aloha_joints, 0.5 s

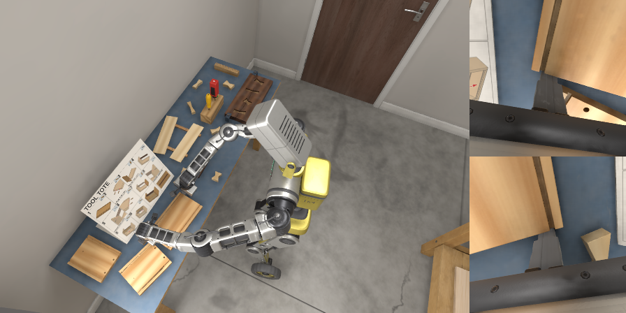R joints 86 -10 -124 53 -85 57 -6, 529 50 14, 21 -2 -98, 93 -31 20, 0. L joints 78 30 -104 37 -74 59 -104, 617 320 16, 17 -11 -98, -93 31 -20, 0. Torso joints 446. Base. Camera 149 643 1473, 10 -51 -85, -97 -24 3
[1.358, 0.524, -1.822, 0.649, -1.290, 1.024, -1.824, 0.00, 1.506, -0.170, -2.163, 0.927, -1.475, 1.000, -0.108, 0.00, 0.446, 0.000, 0.000, 0.000]

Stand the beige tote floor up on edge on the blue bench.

[1.375, 0.542, -1.839, 0.739, -1.312, 1.009, -1.749, 0.00, 1.458, -0.210, -2.089, 0.832, -1.522, 1.046, -0.147, 0.00, 0.446, 0.000, 0.000, 0.000]
